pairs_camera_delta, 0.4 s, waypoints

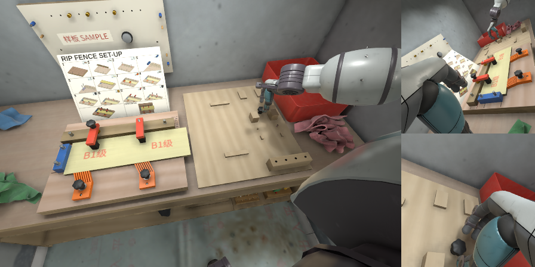R 300 -137 817, 0 59 80, 20 -79 58, 41, tips 22 27 153, 34 89 154, 9 88 154. L -710 94 443, 26 37 89, -71 70 -9, 119, tips 21 14 152, 30 -130 154, 6 -130 154. Base. Head -27 54. Camera 654, 0 -59 -81

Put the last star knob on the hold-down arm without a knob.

R: position x=-4 y=+14 z=+30 rotation rx=+0.2 ry=+0.1 rz=-0.2 grip=-1 thumb thumb_x=+0 thumb_y=+0 thumb_z=+0 index index_x=+0 index_y=-1 index_z=+0 middle middle_x=+0 middle_y=+0 middle_z=+0 | L: position x=+0 y=+0 z=+0 index index_x=+0 index_y=+0 index_z=+0 middle middle_x=+0 middle_y=+0 middle_z=+0 | base forward=+0 left=+0 turn_left=+0.0 | head pan=+0.8 tilt=+0.0
